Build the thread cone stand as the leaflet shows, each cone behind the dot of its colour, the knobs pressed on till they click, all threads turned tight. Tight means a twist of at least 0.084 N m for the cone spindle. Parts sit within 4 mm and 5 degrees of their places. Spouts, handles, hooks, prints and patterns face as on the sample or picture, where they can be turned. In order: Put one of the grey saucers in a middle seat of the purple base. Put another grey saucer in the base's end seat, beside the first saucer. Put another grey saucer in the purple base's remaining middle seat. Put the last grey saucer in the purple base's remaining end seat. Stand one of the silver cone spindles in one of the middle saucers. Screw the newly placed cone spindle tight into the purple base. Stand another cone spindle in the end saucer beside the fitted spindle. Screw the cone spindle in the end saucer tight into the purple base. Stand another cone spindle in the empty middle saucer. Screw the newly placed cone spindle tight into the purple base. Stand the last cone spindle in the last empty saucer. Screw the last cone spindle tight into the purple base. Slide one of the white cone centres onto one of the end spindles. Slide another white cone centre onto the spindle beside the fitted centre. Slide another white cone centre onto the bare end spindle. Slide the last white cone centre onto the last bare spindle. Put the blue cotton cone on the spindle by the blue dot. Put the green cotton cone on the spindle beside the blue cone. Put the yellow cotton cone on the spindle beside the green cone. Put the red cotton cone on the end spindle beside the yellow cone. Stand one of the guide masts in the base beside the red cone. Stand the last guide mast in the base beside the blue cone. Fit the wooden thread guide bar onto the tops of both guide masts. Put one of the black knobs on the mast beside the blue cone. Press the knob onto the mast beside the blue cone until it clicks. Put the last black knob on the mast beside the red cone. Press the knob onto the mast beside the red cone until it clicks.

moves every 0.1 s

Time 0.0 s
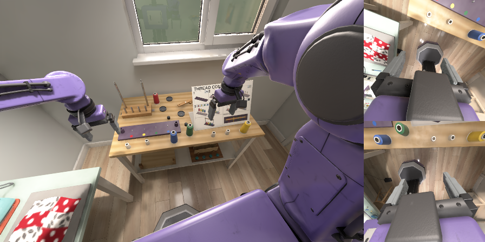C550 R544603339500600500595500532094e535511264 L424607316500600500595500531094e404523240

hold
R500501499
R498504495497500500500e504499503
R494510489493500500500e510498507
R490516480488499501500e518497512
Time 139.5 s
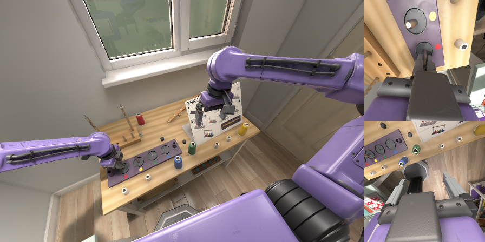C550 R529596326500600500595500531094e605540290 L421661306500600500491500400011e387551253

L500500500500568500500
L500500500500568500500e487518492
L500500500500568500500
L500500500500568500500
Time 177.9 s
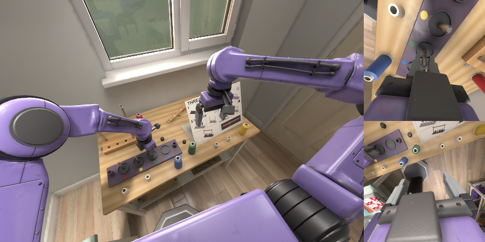C550 R529596326500600500595500531094e605540290 L458661325501600500430500571022e439541275

L500500500501500500478
hold
L500500500500500500500
hold
L500500499500512500500
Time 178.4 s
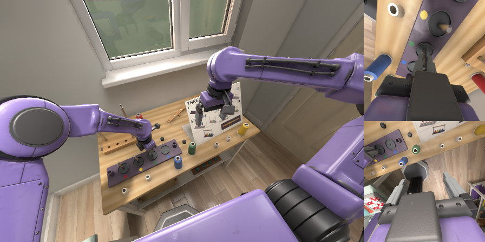C550 R529596326500600500595500531094e605540290 L457661325501600500430500571011e439541275

L500500499500533500500
L500500499500552500500e475507502
L500500499500563500500
L500500499500567500500
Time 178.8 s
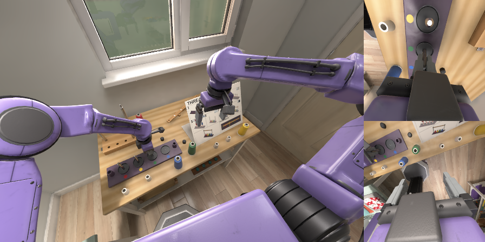C550 R529596326500600500595500531094e605540290 L457661325500600500471500596011e433543275

L500500499500568500500e468514502
L500500499500568500500
L500500499500568500500
L500500499500568500500e471519500
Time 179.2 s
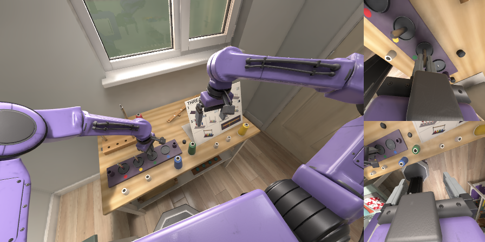C550 R529596326500600500595500531094e605540290 L457661325500600500548500588011e424547276

L500500499499568500500
L500500499499568500500
L500500499499568499500e475521499
L500500499499568500500
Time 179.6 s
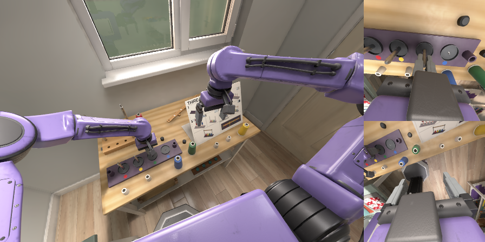C550 R529596326500600500595500531094e605540290 L457661325500600500596500528011e415553275

L500500499499568500500e478523499
L500500499499568500500
L500500499499568500500
L500500499500568500500e485520498
